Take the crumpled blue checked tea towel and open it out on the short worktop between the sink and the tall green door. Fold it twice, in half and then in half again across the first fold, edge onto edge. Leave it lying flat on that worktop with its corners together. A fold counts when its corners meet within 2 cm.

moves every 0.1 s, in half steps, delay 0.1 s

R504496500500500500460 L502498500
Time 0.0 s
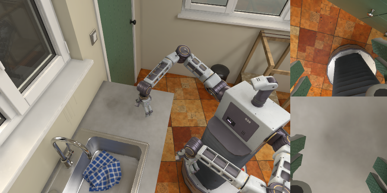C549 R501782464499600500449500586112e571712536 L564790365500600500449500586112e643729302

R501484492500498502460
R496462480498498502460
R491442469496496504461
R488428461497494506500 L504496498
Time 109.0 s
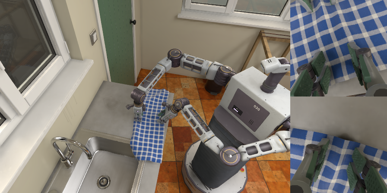C549 R491791456499600500517500599045e558716530 L532790448449586511520500598044e617752360

R502504502500500500490 L502504498500500500490
R502504500500500498490 L502504498500500500490
R504504500502500498490 L502504498500500500490
R504504502502500500490 L502504500498500500490
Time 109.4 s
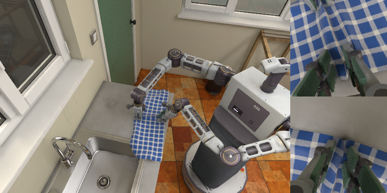C549 R491791456500600500517500599025e558716530 L532789448449585511520499598025e618752360

R504502502500500500491 L502504498498500500491
R504502502500500500492 L502504498500500500493
R502504502500500500495
R502504502502500500495 L504504498500500500495
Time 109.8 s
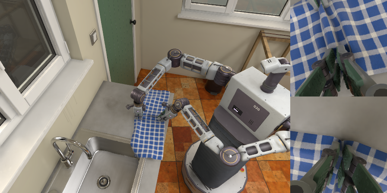C549 R492791455500600500517500599009e558716530 L531790448449585511520500598007e618752360

R502502502
hold
L504504500
hold
R502504502
L504506500
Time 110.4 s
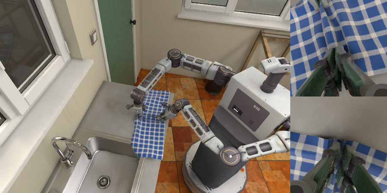C549 R492791456500600500517500599007e558716529 L531790448449585511521500598003e618752360

hold
hold
hold
R502502502
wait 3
R505484506498502502500 L504484502502500498500
R507462511 L507462505504500498500
R507438515496502502500 L509440509506500497500
R509424515494504503500 L511426511508498497500
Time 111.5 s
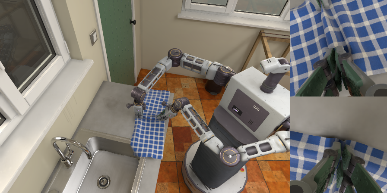C549 R492788457500600499518501598005e560715532 L531787449450585512521498598003e617752360

R512420519 L513422513510500495500
R512422523496502502500 L512422517512500495500
R511420529494504503500 L510424521514500497500e489476513
R513420537494504503500 L510424525516500497500
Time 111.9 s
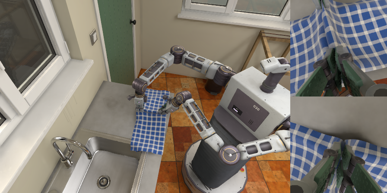C549 R494773461498600496519504598005e564713537 L533771452452586518520490597003e615748362

R516416545492504505500 L513420531518502494500
R519416548493504507500 L515422535520502494500e487468513
R519416552493504507500 L515422537522502496500e484452501
R521418552495502507500 L515424537522504496500e484442496
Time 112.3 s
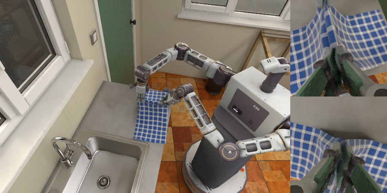C549 R497756470494599491522511597005e572712546 L535755459455584530520477595003e613742364

R519418550495502507500 L515424537522504494500e486438495
R519420552495504507500 L515426537522502494500e488442499
R519418552493504507500 L516424539524502494500e490440499
R521418552493504507500 L516424539524502494500e492440501
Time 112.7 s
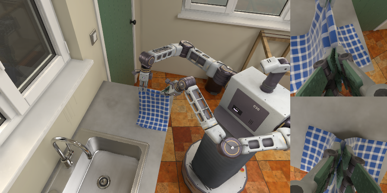C549 R500740481489598486524516596005e580712552 L537739467458580543521462590003e610730363

R521418554493504507500 L515422537524504496500e494440501
R521418552495504507500 L515424537524504496500e496440500
R519418552495504509500e506500503 L513424535522502494500e498440504
R519422550495502509500 L513426533522502494500e501448508
